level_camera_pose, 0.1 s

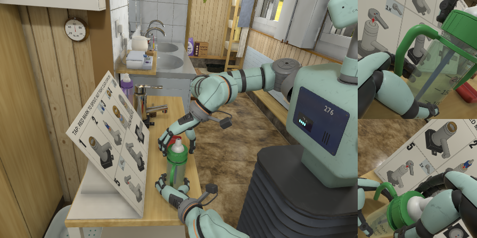R 26 379 503, 1 100 0, -99 1 -17, 61, tips 12 2 105, 18 76 105, 3 75 105. L 25 482 500, 12 24 96, 99 0 -13, 51, tips 13 -9 104, 18 -73 105, 4 -73 105. Base. Camera 521, 4 48 88, 100 -7 0
R507595376501600500401501483061t500500500i500500500m500500500 L506621375512524596599500487051t500500500i500500500m500500500 B500500500

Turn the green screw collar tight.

R506595376501600500419501442068t500497500i500503500m500503500 L506621375512524596599500487037t502473495i499518498m500510498
